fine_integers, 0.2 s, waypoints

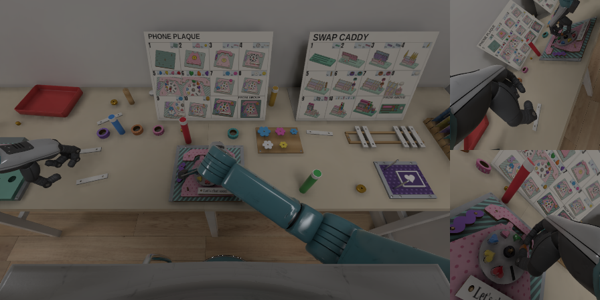R 441 27 802, 0 0 -100, 100 -4 0, 3, tips 18 33 106, 19 58 108, 6 44 63. L 345 384 947, 0 1 -100, -86 50 0, 12, tips 17 -27 106, 18 -66 108, 6 -43 74. Base. Head 0 57. Camera 125 0 1388, 54 0 -84, 0 -100 0
44132,2730,80185,-22601,-21813,100,297,1750,3332,10636,1859,5813,10834,619,4445,6305,34489,38356,94703,-15646,27193,68,1237,1742,-2738,10629,1757,-6637,10774,587,-4312,7404,0,0,0,-3,9989

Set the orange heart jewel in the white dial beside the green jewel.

44127,2743,80165,-22598,-21812,99,304,1750,3232,10636,1859,5913,10834,619,4447,6296,34491,38356,94701,-15646,27195,68,1232,1733,-2719,10630,1755,-6637,10766,572,-4336,7359,5,16,0,-3,9985
